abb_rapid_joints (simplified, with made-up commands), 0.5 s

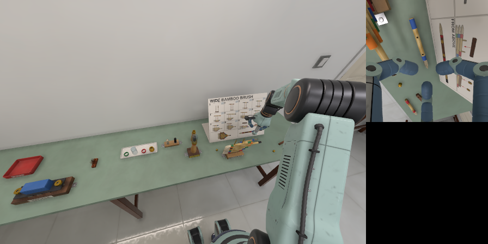R joints 38 35 83 9 47 1, 464 -368 120, 12 -6 -99, 71 -70 13, 30, tips 0 -23 132, 20 12 133, -20 11 133. Torso joints 246. Base. Camera 54 192 698, 70 -16 -70, -22 -98 0
MoveAbsJ [38.1,35.3,82.8,9.2,47.4,1.4], v10, fine, tool0;
g_MoveTo 30.0;
Set_thumb [0.0,-22.9,132.4];
Set_index [19.9,11.6,132.6];
Set_middle [-20.0,11.4,132.6];
Set_torso [246.2];
Set_base [0.0,0.0,0.0];

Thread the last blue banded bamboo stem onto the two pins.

MoveAbsJ [39.2,43.2,77.3,11.3,49.0,13.7], v150, fine, tool0;
g_MoveTo 30.1;
Set_thumb [0.0,-22.8,132.4];
Set_index [19.8,11.6,132.7];
Set_middle [-20.1,11.5,132.6];
Set_base [-0.1,0.1,0.0];
